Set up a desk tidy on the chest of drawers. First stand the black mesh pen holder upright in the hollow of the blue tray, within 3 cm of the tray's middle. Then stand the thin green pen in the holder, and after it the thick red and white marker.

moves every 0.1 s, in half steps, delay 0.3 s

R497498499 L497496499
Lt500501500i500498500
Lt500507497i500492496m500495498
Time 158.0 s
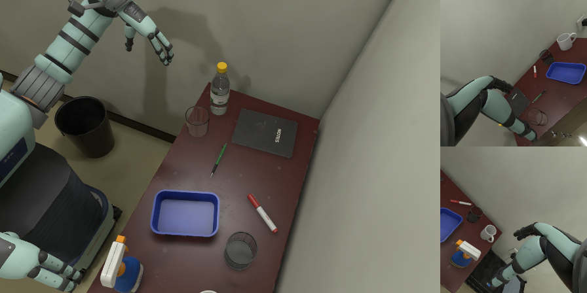C559 R442617268500600500592500462081t513490603i518589604m503590605e373613236 L465624383500600500408500538081t513510603i518411604m503410605e427631443

Lt500513493i500486493m500489494
R496496500 L496496500t499517489i500482487m500482488
Lt499515489i500485489m500487490
Lt499510492i500490492m500491493
Lt499505495i500495495m500494495
hold
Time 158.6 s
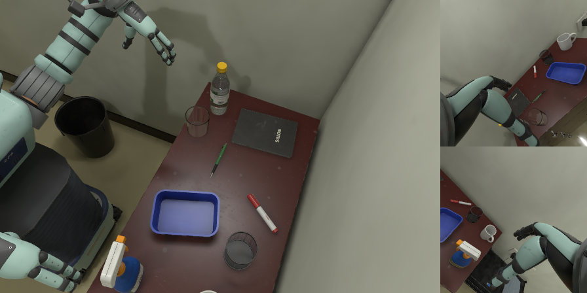C559 R442617268500600500592500462081t513490603i518589604m503590605e373613236 L465624383500600500408500538081t513522598i518400599m503401600e427631443

hold
L500496496
L511494481496498502500t502500500
L531492454494496505500
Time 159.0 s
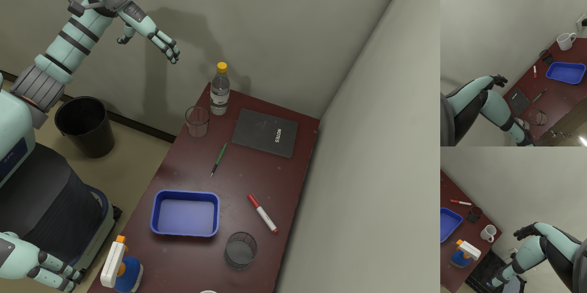C559 R442617268500600500592500462081t513490603i518589604m503590605e373613236 L465624383500600500408500538081t511531590i518391591m503390592e427631443

L555492422488492508500
L579500392485490510500
L599514365482488509500
L614538342479484508500
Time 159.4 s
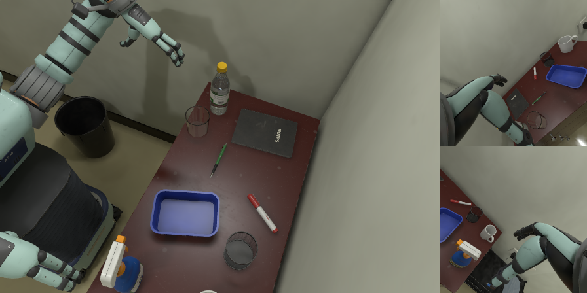C559 R442617268500600500592500462081t513490603i518589604m503590605e373613236 L468623378497600497407499537081t513531589i518390590m503389591e429628440

L622566327478484506500e570512366
L622596322479484502500e567534356
L613624327481484498500e557558356
L598644341484486494500
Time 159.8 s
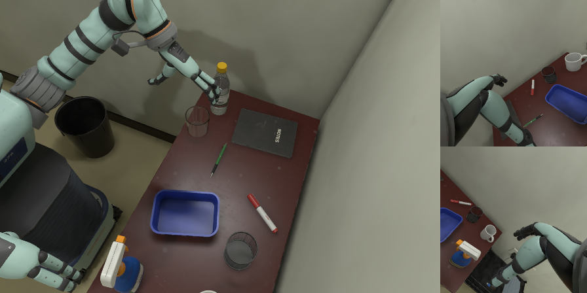C559 R442617268500600500592500462081t513490603i518589604m503590605e373613236 L490627350489598485404494528081t513531589i518390590m503389591e443624418

L575650363488488493500
L552646388489490492500
L533628413491492491500
L517598438494496492500
